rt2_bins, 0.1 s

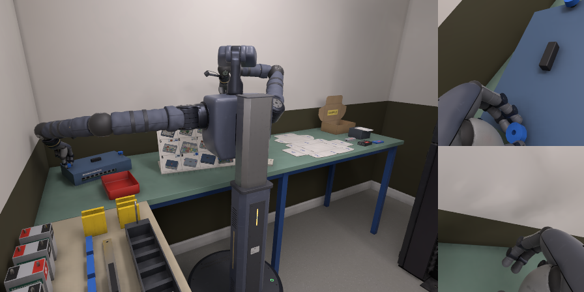R 465 -144 329, 0 0 -100, 86 -50 0, 30, tips 15 24 124, 24 69 125, 6 69 125, -10 40 66, -21 39 60. L 393 728 82, 0 0 -100, -95 31 0, 17, tips 15 -30 124, 25 -63 126, 5 -62 125, -10 -43 56, -22 -42 51. Base. Camera -947 565 547, 86 -42 -31, -44 -90 1

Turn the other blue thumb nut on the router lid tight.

0 128 128 128 128 128 128 176 128 128 128 128 128 128 128 128 128 128 128 128 128 128 128 128 128 128 129 129 148 202 129 129 128 128 126 128 128 126 128 128 128 128 128 128 128 128 128 128
